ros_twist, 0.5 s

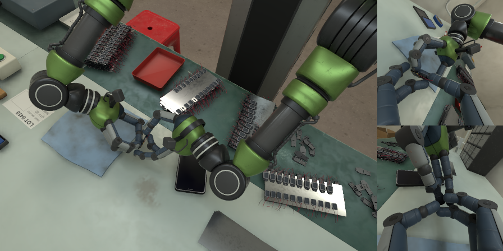R 427 -75 55, 5 93 -38, 91 12 40, 0, tips 0 -9 128, 12 14 132, -12 0 127. L 395 -86 95, 17 -92 -35, -64 -37 68, 17, tips 0 -12 132, 12 -66 146, -12 -26 130. Camera 637 151 621, -49 -25 -84, -56 82 9

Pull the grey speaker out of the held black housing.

right_twist: {linear: {x: 0.000, y: 0.000, z: 0.000}, angular: {x: 0.00, y: 0.00, z: 0.00}}
right_gripper: {position: 0.000}
right_thumb: {thumb_x: 0.000, thumb_y: 0.000, thumb_z: 0.000}
right_index: {index_x: 0.000, index_y: -0.003, index_z: -0.003}
right_middle: {middle_x: 0.000, middle_y: 0.000, middle_z: 0.000}
left_twist: {linear: {x: 0.000, y: 0.000, z: 0.000}, angular: {x: 0.00, y: 0.00, z: 0.00}}
left_gripper: {position: 0.026}
left_thumb: {thumb_x: 0.000, thumb_y: 0.028, thumb_z: 0.022}
left_index: {index_x: 0.000, index_y: 0.000, index_z: 0.000}
left_middle: {middle_x: 0.000, middle_y: 0.000, middle_z: 0.000}
